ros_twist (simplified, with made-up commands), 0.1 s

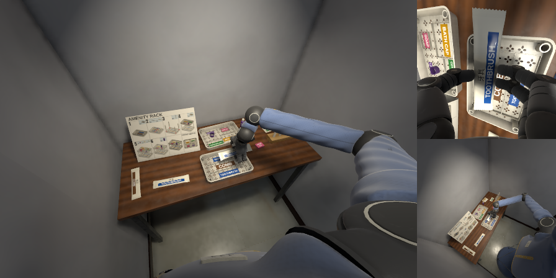R 680 -355 91, 33 -6 -94, -94 -7 -32, 39, tips 0 -33 159, 15 28 160, -15 28 160. Base. Head -15 47. Camera 133 -30 866, 66 -18 -73, -27 -96 0

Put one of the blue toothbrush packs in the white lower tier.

twist: {linear: {x: 0.079, y: 0.169, z: -0.071}, angular: {x: 0.18, y: -0.02, z: -0.04}}
gripper: {position: 0.024}
thumb: {thumb_x: 0.000, thumb_y: 0.000, thumb_z: 0.000}
index: {index_x: 0.000, index_y: 0.000, index_z: 0.000}
middle: {middle_x: 0.000, middle_y: 0.000, middle_z: 0.000}
cmd_vel: {linear: {x: 0.000, y: 0.000}, angular: {z: 0.00}}
head: {pan: 0.00, tilt: 0.00}
